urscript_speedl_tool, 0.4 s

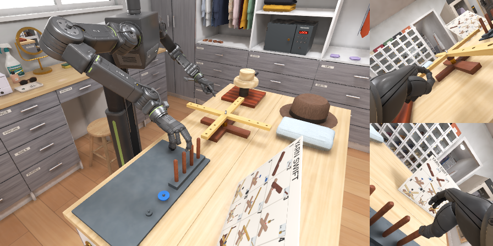R -22 461 579, 19 94 -27, 77 -31 -55, 50, tips 13 8 104, 20 71 105, 5 71 105, -8 34 55, -18 33 50. L 132 553 1158, 23 89 -39, -67 44 60, 0, tips 28 -66 79, 24 -92 102, 4 -33 54, -8 -32 49, -18 -32 46. Base. Camera 629, -1 54 84, 100 1 0

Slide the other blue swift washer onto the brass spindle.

speedl(in_tool([-0.125, -0.017, 0.102, 0.28, -0.01, 0.63]), a=5) # right
rq_move(97) # right
set_thumb([0.000, 0.000, 0.000]) # right
set_index([0.000, 0.000, 0.000]) # right
set_middle([0.000, 0.000, 0.000]) # right
set_ring([0.000, 0.000, 0.000]) # right
set_little([0.000, 0.000, 0.000]) # right
speedl(in_tool([0.000, 0.000, 0.000, 0.00, 0.00, 0.00]), a=5) # left
rq_move(255) # left
set_thumb([0.000, 0.000, 0.000]) # left
set_index([0.000, 0.000, 0.000]) # left
set_middle([0.000, 0.000, 0.000]) # left
set_ring([0.000, 0.000, 0.000]) # left
set_little([0.000, 0.000, 0.000]) # left
set_base([0.000, 0.000, 0.000])
